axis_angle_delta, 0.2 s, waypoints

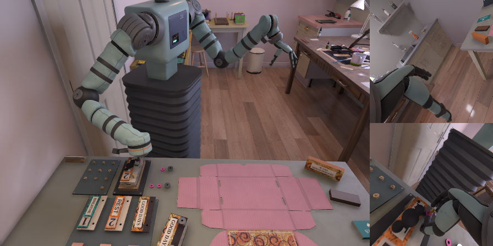R 67 -431 872, -19 -7 -98, -35 94 0, 15, tips 14 20 91, 14 58 92, 5 37 62. L 525 184 1116, 0 0 -100, -100 0 0, 81, tips 13 10 103, 18 -89 104, 3 -90 105. Base. Camera 527 -976 1519, -34 75 -57, 92 40 -3

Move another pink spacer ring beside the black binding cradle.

right position: 0.0 0.0 -0.4; rotation: -0.29 0.22 -0.93 0.8; gripper: 1.5; thumb: 0.0 0.0 0.0; middle: 0.0 0.0 -0.1
left position: 0.0 0.0 0.0
base: 0.0 0.0 0.0
